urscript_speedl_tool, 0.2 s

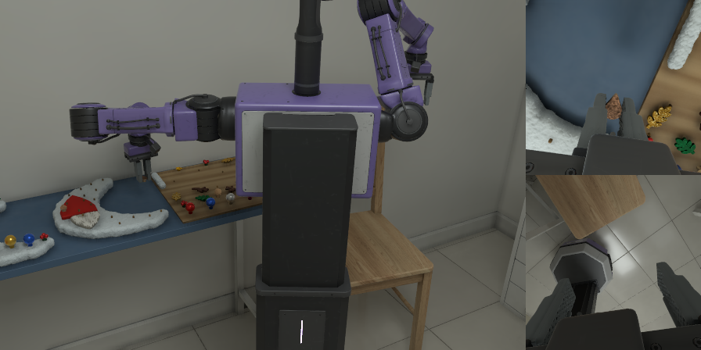R 465 584 1698, 0 100 0, 100 0 -2, 94. L -382 832 1646, 0 100 1, 84 -1 54, 18. Base. Camera 927, 0 45 89, 100 -1 0

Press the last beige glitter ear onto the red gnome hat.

speedl(in_tool([0.000, 0.000, 0.000, 0.00, 0.00, 0.00]), a=5) # right
rq_move(0) # right
speedl(in_tool([-0.006, -0.286, -0.002, 0.02, -0.02, 0.21]), a=5) # left
rq_move(255) # left
set_base([0.000, 0.000, 0.00])
